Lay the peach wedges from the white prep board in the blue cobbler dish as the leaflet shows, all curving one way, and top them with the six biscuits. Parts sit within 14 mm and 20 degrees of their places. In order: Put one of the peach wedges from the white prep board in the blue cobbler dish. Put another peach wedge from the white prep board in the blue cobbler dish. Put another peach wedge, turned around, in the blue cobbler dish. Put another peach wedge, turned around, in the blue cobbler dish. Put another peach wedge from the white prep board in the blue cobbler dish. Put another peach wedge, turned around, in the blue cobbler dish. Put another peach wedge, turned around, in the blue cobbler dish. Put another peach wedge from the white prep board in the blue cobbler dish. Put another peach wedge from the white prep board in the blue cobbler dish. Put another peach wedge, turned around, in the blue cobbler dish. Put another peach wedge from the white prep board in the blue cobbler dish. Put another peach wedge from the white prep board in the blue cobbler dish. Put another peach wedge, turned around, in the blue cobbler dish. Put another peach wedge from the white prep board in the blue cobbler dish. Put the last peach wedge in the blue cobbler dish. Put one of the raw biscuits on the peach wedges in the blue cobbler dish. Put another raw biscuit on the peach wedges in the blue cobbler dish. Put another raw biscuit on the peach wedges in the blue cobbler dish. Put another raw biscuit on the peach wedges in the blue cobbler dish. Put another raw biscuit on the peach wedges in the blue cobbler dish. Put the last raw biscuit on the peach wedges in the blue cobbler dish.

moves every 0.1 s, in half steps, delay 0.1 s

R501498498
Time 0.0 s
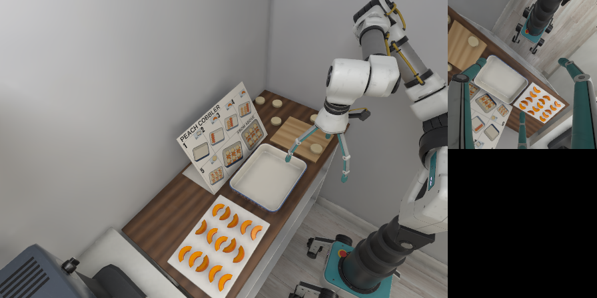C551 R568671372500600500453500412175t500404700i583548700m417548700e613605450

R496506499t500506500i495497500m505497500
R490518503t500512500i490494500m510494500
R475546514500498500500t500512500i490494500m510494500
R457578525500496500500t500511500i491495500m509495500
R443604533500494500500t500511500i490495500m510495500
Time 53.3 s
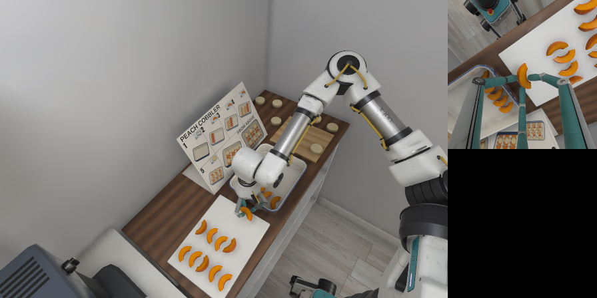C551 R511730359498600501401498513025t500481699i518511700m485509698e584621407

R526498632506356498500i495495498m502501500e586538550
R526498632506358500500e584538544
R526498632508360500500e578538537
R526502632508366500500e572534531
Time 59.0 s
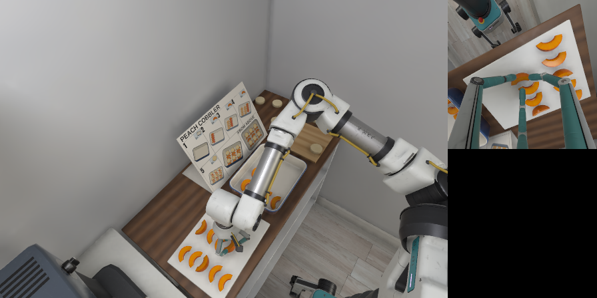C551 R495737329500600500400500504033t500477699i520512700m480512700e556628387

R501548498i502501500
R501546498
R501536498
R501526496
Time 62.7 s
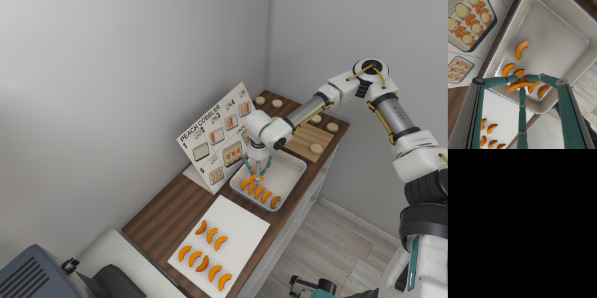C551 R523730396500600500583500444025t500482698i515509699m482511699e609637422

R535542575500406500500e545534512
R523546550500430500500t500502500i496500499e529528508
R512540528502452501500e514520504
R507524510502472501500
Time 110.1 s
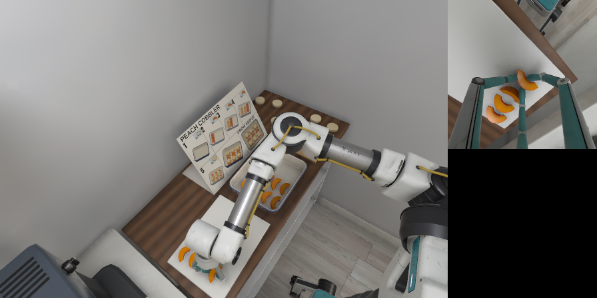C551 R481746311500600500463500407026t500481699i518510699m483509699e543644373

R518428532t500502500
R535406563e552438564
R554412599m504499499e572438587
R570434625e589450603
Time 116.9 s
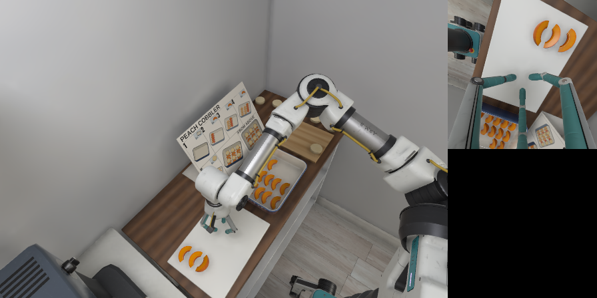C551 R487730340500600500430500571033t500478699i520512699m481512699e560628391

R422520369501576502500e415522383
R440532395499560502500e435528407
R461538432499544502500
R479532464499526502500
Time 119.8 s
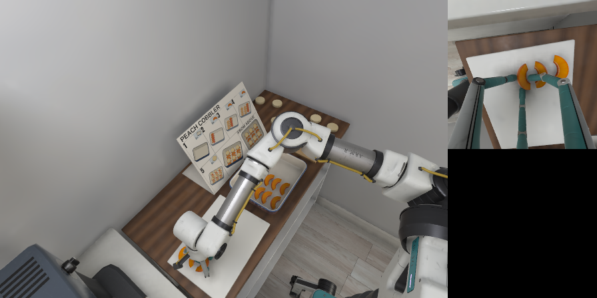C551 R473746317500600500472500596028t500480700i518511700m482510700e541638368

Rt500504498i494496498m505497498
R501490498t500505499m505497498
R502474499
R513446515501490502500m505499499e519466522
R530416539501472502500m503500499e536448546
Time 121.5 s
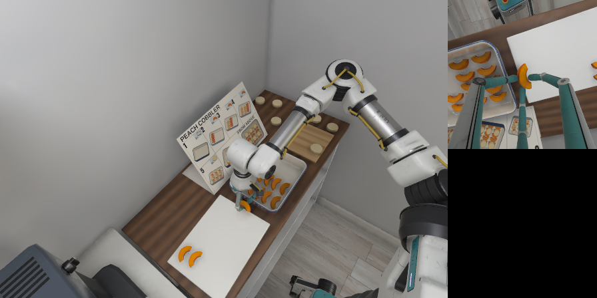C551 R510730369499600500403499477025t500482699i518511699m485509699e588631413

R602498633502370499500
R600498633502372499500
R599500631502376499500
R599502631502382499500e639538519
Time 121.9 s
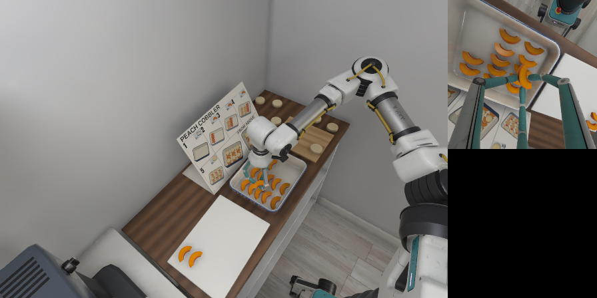C551 R526730391499600499441499419025t500482699i518511699m485509699e611636422

R595512624502392499500
R584532609502404499500
R564544583502424499500
R542550550501444498500
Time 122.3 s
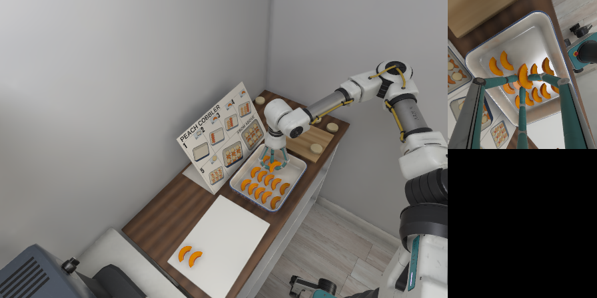C551 R541732411499600499498499400025t500482699i518511699m485509699e631643425

R522538525502466499500
R509522508502482499500
Ri493496498
R501502498502498499500
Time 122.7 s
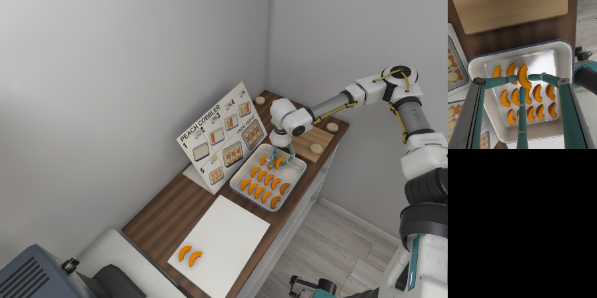C551 R546739418500600499523499403025t500482699i518511699m485509699e636647425

hold
hold
hold
R501514498500506500500
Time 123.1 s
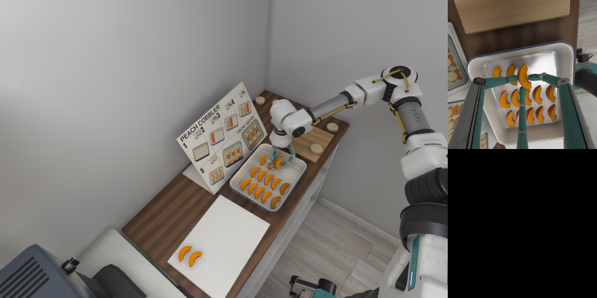C551 R546739418500600500523500403025t500482699i518511699m485509699e636647425

R502530499500512500500
R502540499500516500500
R500540500500514500500
R499532498501510502500
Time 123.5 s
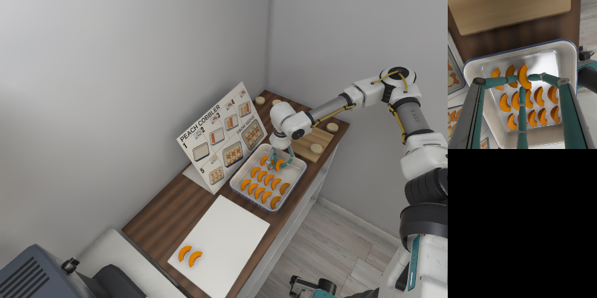C551 R546742418500600500520500402025t500482699i518511699m485509699e635648425

R501522498
hold
hold
hold
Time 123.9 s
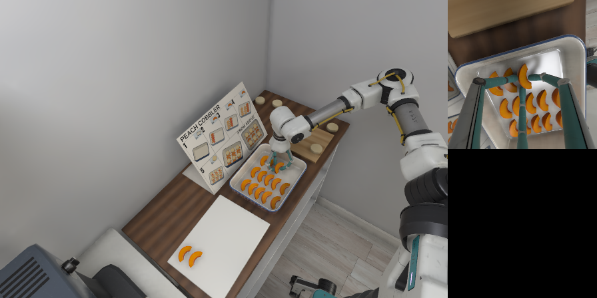C551 R546747418500600500515500401025t500482699i518511699m485509699e635650425

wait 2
Rt500501500i495497499m501500500
Ri498499500
Rt500499500i501500500m499500500
Rt500499500i501501500m499501500
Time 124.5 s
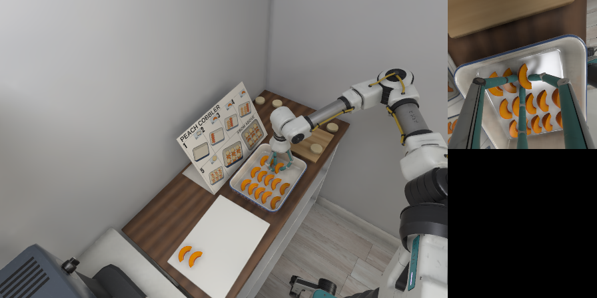C551 R546748418499600500514500401025t500482699i518511699m485509699e635650425

Rt500498500i502501500m498502500
Rt500498500i502501500
Rm499501500
hold
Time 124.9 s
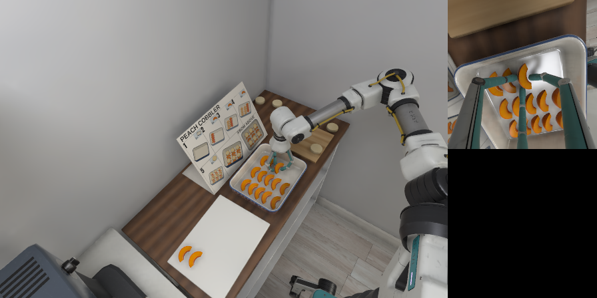C551 R546748418499600500514500401029t500480699i520512699m483510699e635650425

R499494496
R499480496e499490498
R495460491m499500500
R479428473500504500500t500499500i499499500m498501500
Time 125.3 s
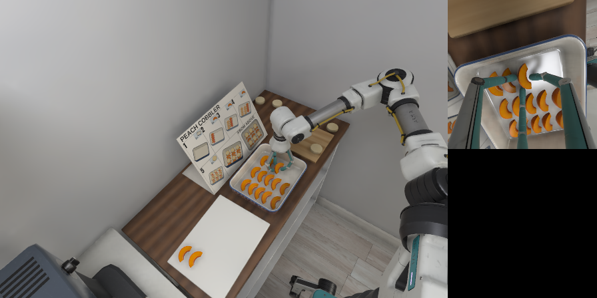C551 R546748418499600500514500401030t500479699i520512699m483510699e635649425

R457404448500508500500
R430406418501514498500t500499500e428452496
R411426397501518498500t500499500e395448491
R398454382499520498500e375450485
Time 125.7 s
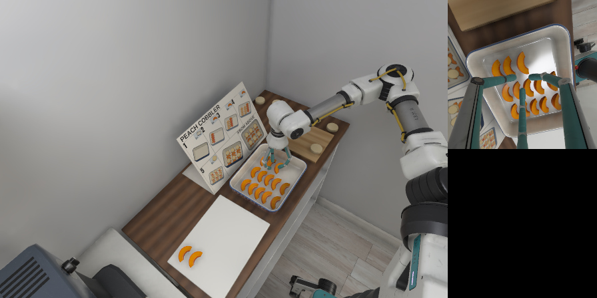C551 R541735412499600500511500401032t500478699i520512699m481511699e630644425

R392476375500522500500e364462478
R391490372500524500500e360472471
R390496368500524500500e360478462
R390496368498524501500e359482452
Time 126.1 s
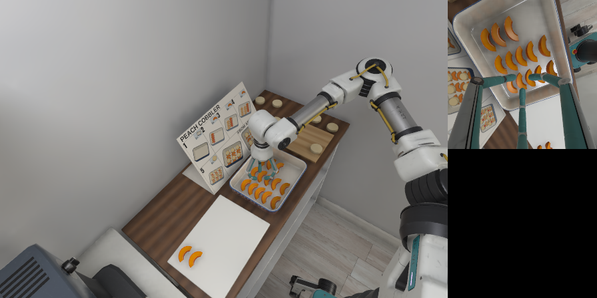C551 R524730394500600501499501400032t500477699i519511699m481511699e609637422

R390498368498526501500e363488445
R391498370499526502500e366488435
R391498370501526502500e370494428
R391498370501526502500e369498416
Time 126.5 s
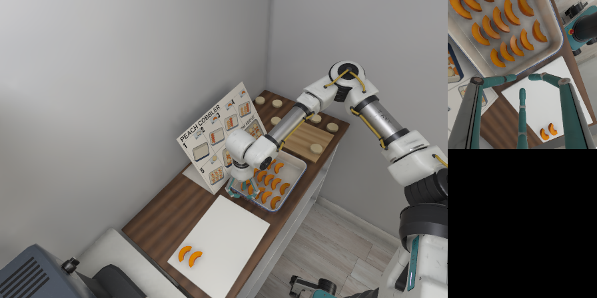C551 R509730376501600500487500401032t500477699i519511699m481511699e585633413

R388498368499526502500e375504410
R388498368499526502500e379508400
R388498368499526502500e388514396
R390498368501524502500e391518384
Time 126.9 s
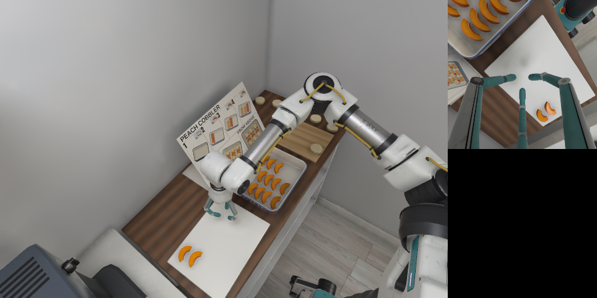C551 R489730353500600500471500404032t500477699i519511699m481511699e565633398

R393500371501522502500e400522379
R400512379501520502500e410532380
R413526396499518502500
R441538426499514502500
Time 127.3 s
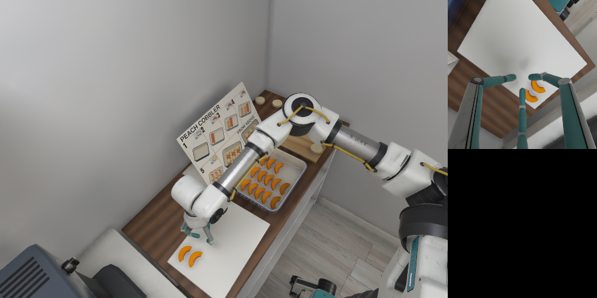C551 R473730336500600500461500408032t500477699i519511699m481511699e548636379

R464538454
R485526477501504502500
R495514491
hold
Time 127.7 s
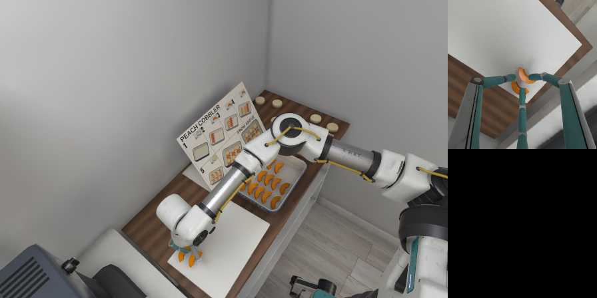C551 R463736324500600500454500411032t500477699i519511699m481511699e541642369

hold
hold
hold
R501518498t500497500i503501500m497501500
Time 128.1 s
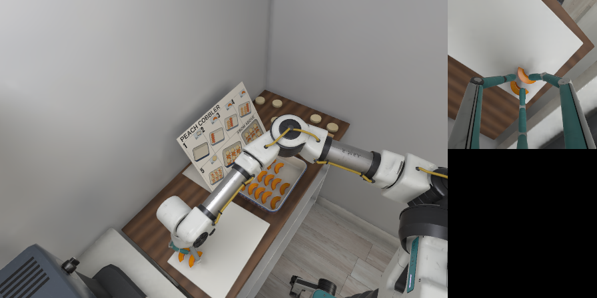C551 R463737324500600500454500411032t500477699i519511699m481511699e541642369

R501536498e494522495
R501548496500498500500i502501500e491526490
R499544496
R499534496
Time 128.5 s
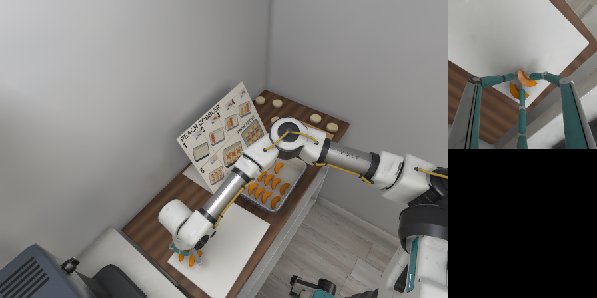C551 R463742324500600500454500411038t500474699i522512699m478512699e540644368

R501524498
hold
hold
R501500498
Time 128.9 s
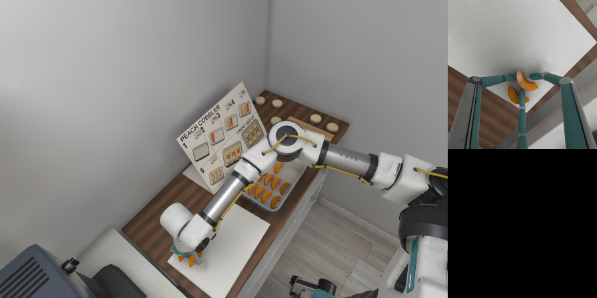C551 R463746324500600500455500411038t500474699i522512699m478512699e540647368

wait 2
Rt500504500i496498500m503498500
hold
Rt500504500m503498500
Rt500504500i496498500m503499500
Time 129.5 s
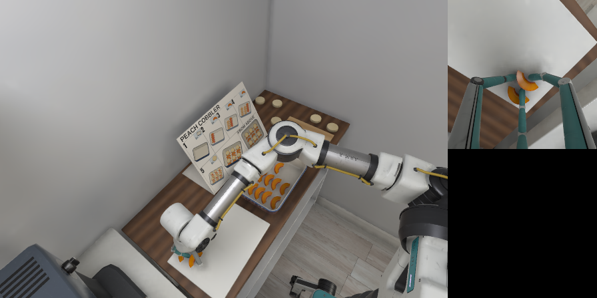C551 R463746324500600500455500411032t500477699i519511699m480511699e540647368

Rt500505500m504498500
Rt500501500i500500501m500501500
Rt500503498i495497498m505497498
Rm505497498
R501490498t500505499i493496498m506497499
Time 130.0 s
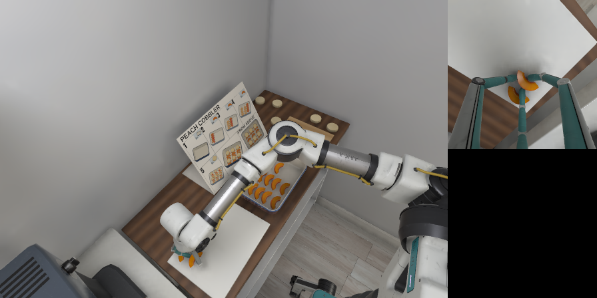C551 R463746324500600500455500411029t500480699i518510700m481510699e540647368

R504472499t500504500i494497499
R517444514
R540414538e534442552
R569408565m504500499e558430583
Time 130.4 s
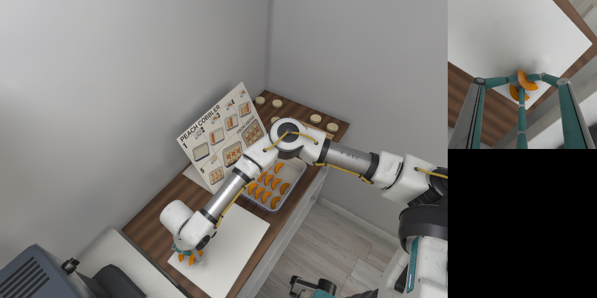C551 R464742325500600500455500411025t500482699i518510700m483508699e541645369

R596422591e579432606
R613448606m505500499
R622472616
R625488619501500498500m505501499e613478615
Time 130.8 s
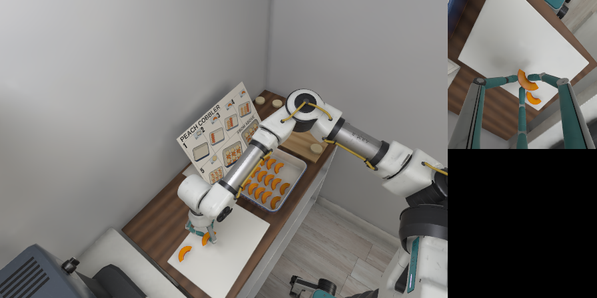C551 R478730339499600500455500411025t500482699i518510700m484509699e552634385

R627496619t500501500e619486607
R626496617e623492597
R626498617501498496500e629500591
R624498618e638504584
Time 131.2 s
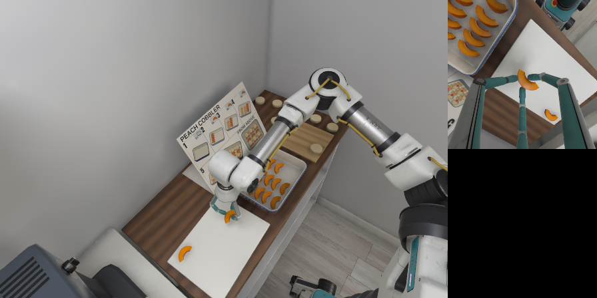C551 R498730359499600501455500411025t500482699i518510700m484509699e571631403

R627500619e645506576
R625498619501500498500
R627498619
R626498617
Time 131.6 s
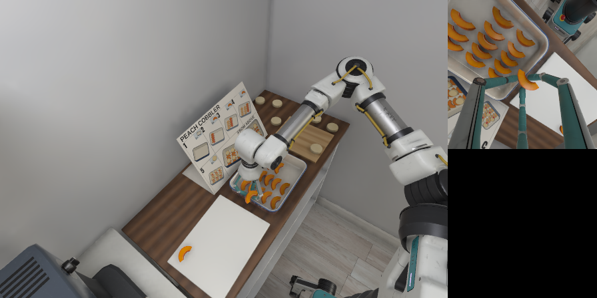C551 R518730379500600501455501411025t500482699i518510700m484509699e594631416

R627498619i493497497m504500499e661534538
R625498619e662540527
R625500619e659546516
R618512611503498497500e646550507
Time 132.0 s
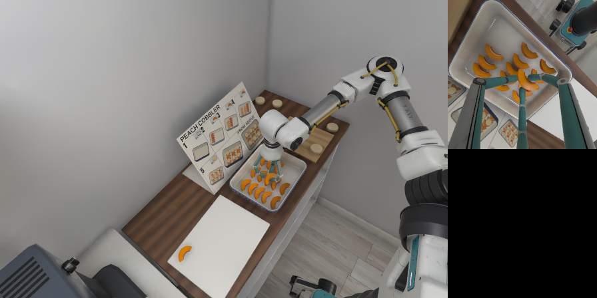C551 R537730398500600501455501411025t500482699i518510699m484509699e620637423

R606532598e630564501
R580544574e591560498
R553550545e556550498
R528538523e527528498
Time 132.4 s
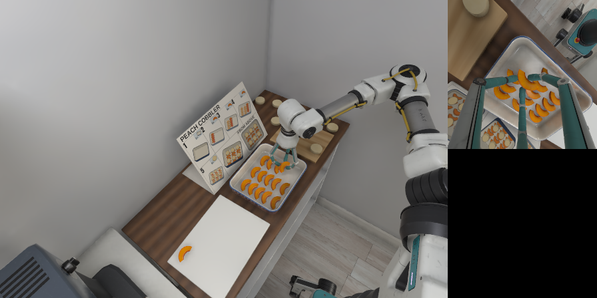C551 R553735414501600501456502410025t500482699i518510699m484509699e641646424

R511522507
hold
R501502498i492497498
hold
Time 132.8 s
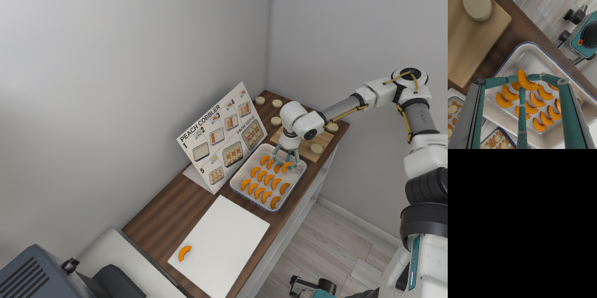C551 R556739416502600502456502410025t500482699i518510699m484509699e644649424

hold
hold
R501514498500496500500
R501532498501492502500
R501542498501492502500
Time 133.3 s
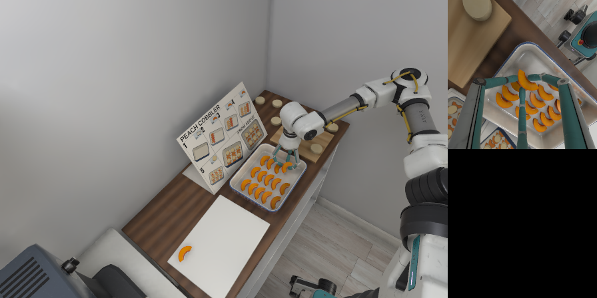C551 R556739416502600502456502410025t500482699i518510699m484509699e644649424

R501540498501492502500
R501532496
R501520496
R501512496
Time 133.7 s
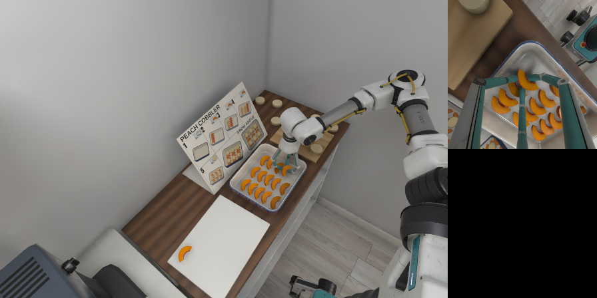C551 R556746416501600502460502408025t500482699i518510699m484509699e643651424

R501504498
hold
Ri493497498
hold
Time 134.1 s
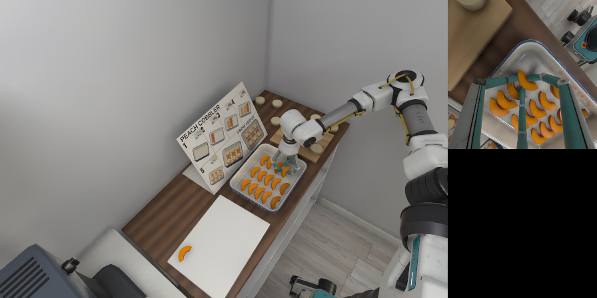C551 R556748416501600502461502408025t500482699i518510699m484509699e643651424

hold
Rt500501500i497499499m502500500
Rt500499500i500500501m501500500
Ri501501500m499501500
Rt500498500i502501500m498501500
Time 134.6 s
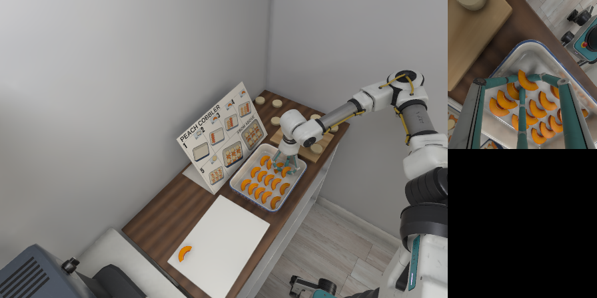C551 R556748416501600502461502408026t500482699i518511699m483510699e643651424

Rt500498500
Rt500498500i502501500
Rm499501500
hold
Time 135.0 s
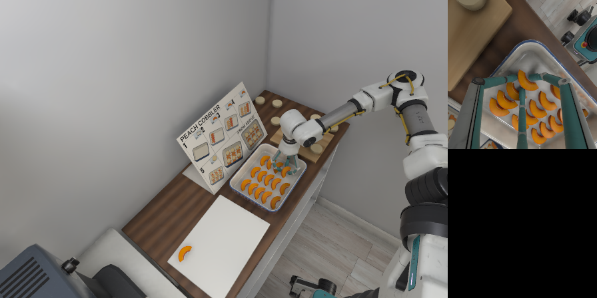C551 R556748416501600502461502408030t500480699i520512699m482510699e643651424

R499488496
R499470496
R483440484t500499500i499500500
R460410462t500498500i499499500
R427402436e426448503
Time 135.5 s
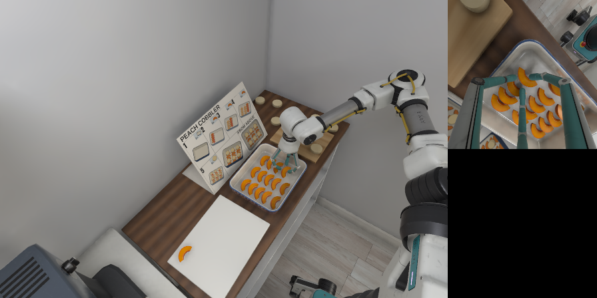C551 R554743415501600502460502408032t500479699i520512699m481511699e643650424

R399416411e390436501
R381444395498500499500m499500500e361438495
R370470386e346450487
R365486383498502501500e339464477
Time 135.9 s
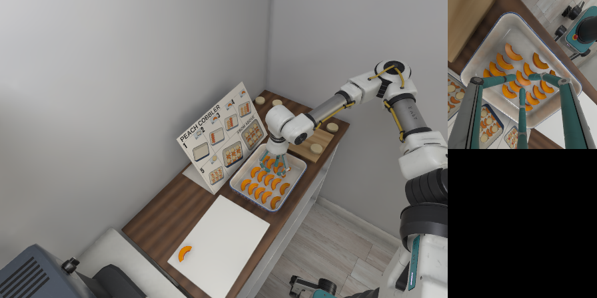C551 R539731402501600502461502408032t500477699i519511699m481511699e628641424

R364494380e335474465
R366498379e341480455
R364496380e344484444
R364498380e347494435
